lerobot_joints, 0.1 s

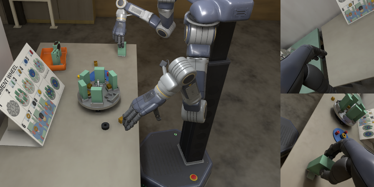R joints 107 30 -62 87 64 -112 -102, 268 -421 84, 0 0 -100, 34 94 0, 23, tips 15 27 124, 23 65 126, 6 66 125, -10 40 66, -21 39 59. L joints 75 32 -21 119 46 -115 -22, 341 419 274, 0 0 -100, -100 0 0, 96, tips 15 12 123, 21 -106 124, 4 -106 125, -13 -107 122, -28 -104 102. Torso joints 661. Base. Camera 527 1099 987, -19 -74 -64, -98 22 4
{"right_j1.pos": 106.6, "right_j2.pos": 30.1, "right_j3.pos": -62.1, "right_j4.pos": 86.9, "right_j5.pos": 63.5, "right_j6.pos": -112.2, "right_j7.pos": -101.6, "right_grip.pos": 24, "right_thumb_x.pos": 15.1, "right_thumb_y.pos": 26.8, "right_thumb_z.pos": 124.4, "right_index_x.pos": 23.5, "right_index_y.pos": 64.6, "right_index_z.pos": 125.6, "right_middle_x.pos": 6.4, "right_middle_y.pos": 65.6, "right_middle_z.pos": 125.1, "right_ring_x.pos": -9.7, "right_ring_y.pos": 39.9, "right_ring_z.pos": 65.9, "right_little_x.pos": -21.0, "right_little_y.pos": 38.6, "right_little_z.pos": 59.2, "left_j1.pos": 74.9, "left_j2.pos": 31.9, "left_j3.pos": -20.7, "left_j4.pos": 119.5, "left_j5.pos": 45.8, "left_j6.pos": -115.4, "left_j7.pos": -21.7, "left_grip.pos": 100, "left_thumb_x.pos": 15.0, "left_thumb_y.pos": 12.0, "left_thumb_z.pos": 123.1, "left_index_x.pos": 21.1, "left_index_y.pos": -105.7, "left_index_z.pos": 124.2, "left_middle_x.pos": 4.0, "left_middle_y.pos": -106.2, "left_middle_z.pos": 125.3, "left_ring_x.pos": -12.6, "left_ring_y.pos": -106.9, "left_ring_z.pos": 121.5, "left_little_x.pos": -28.2, "left_little_y.pos": -104.4, "left_little_z.pos": 102.2, "t1.pos": 661.3, "forward.pos": 0.0, "left.pos": 0.0, "turn_left.pos": 0.0}

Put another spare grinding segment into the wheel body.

{"right_j1.pos": 106.6, "right_j2.pos": 30.1, "right_j3.pos": -62.0, "right_j4.pos": 86.9, "right_j5.pos": 63.5, "right_j6.pos": -112.2, "right_j7.pos": -101.7, "right_grip.pos": 5, "right_thumb_x.pos": 17.0, "right_thumb_y.pos": 50.8, "right_thumb_z.pos": 117.4, "right_index_x.pos": 22.5, "right_index_y.pos": 56.6, "right_index_z.pos": 122.6, "right_middle_x.pos": 5.5, "right_middle_y.pos": 53.6, "right_middle_z.pos": 121.1, "right_ring_x.pos": -9.7, "right_ring_y.pos": 39.9, "right_ring_z.pos": 62.9, "right_little_x.pos": -21.0, "right_little_y.pos": 39.6, "right_little_z.pos": 57.2, "left_j1.pos": 74.9, "left_j2.pos": 31.9, "left_j3.pos": -20.7, "left_j4.pos": 119.5, "left_j5.pos": 45.9, "left_j6.pos": -115.4, "left_j7.pos": -21.7, "left_grip.pos": 100, "left_thumb_x.pos": 15.0, "left_thumb_y.pos": 12.0, "left_thumb_z.pos": 123.1, "left_index_x.pos": 21.1, "left_index_y.pos": -105.6, "left_index_z.pos": 124.2, "left_middle_x.pos": 4.0, "left_middle_y.pos": -106.2, "left_middle_z.pos": 125.3, "left_ring_x.pos": -12.6, "left_ring_y.pos": -106.9, "left_ring_z.pos": 121.5, "left_little_x.pos": -28.2, "left_little_y.pos": -104.4, "left_little_z.pos": 102.2, "t1.pos": 661.3, "forward.pos": 0.0, "left.pos": 0.0, "turn_left.pos": 0.0}
